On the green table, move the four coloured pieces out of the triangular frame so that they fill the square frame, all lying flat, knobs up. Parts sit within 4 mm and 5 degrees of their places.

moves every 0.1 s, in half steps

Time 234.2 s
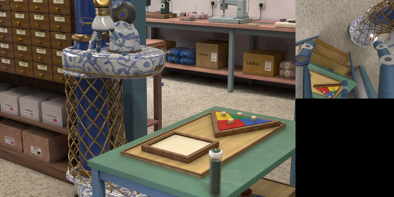C515 R455580739501600500564500577142t500418647i571541647m429541647e438471804

hold
B503498500
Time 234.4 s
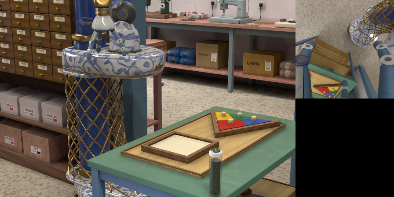C515 R455580739501600500564500577142t500418647i571541647m429541647e438471804

B509494500
B519488500
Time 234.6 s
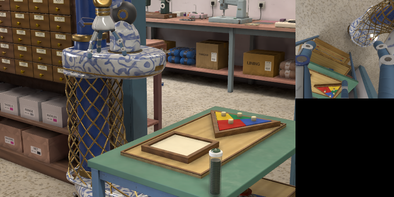C515 R456580738501600500564500577142t500418647i571541647m429541647e438471802

B528481500
B535476500
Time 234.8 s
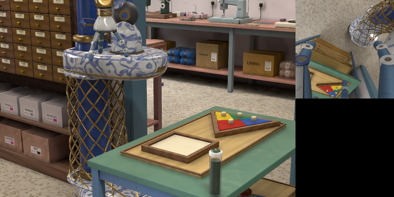C515 R458580729501600500564500577142t500418647i571541647m429541647e440471796

B540473500
B544471500
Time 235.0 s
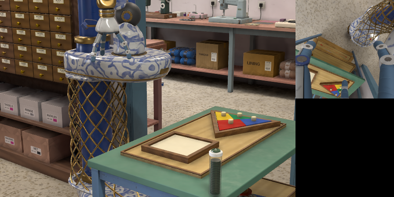C515 R461580721501600500564500577142t500418647i571541647m429541647e443471786

B546469500
B546469500
